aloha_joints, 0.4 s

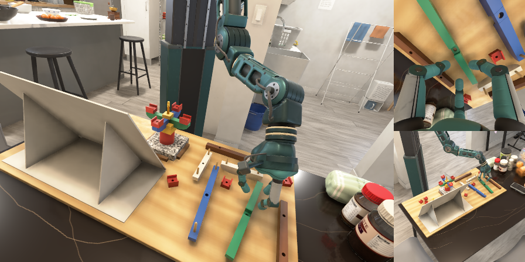R joints 8 18 68 -17 -49 -154, 537 -87 78, 0 0 -100, -89 45 0, 43, tips 0 -30 152, 26 15 152, -26 15 152. Torso joints 791. Base. Camera 732 -406 444, -72 43 -54, 44 89 12
[0.135, 0.314, 1.188, -0.290, -0.854, -2.688, 0.29, 0.000, -0.030, 0.152, 0.026, 0.015, 0.152, -0.026, 0.015, 0.152, 0.791, 0.000, 0.000, 0.000]

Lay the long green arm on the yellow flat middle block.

[0.135, 0.327, 1.103, -0.310, -0.784, -2.660, 0.29, 0.000, -0.030, 0.152, 0.026, 0.015, 0.152, -0.026, 0.014, 0.152, 0.791, 0.000, 0.000, 0.000]
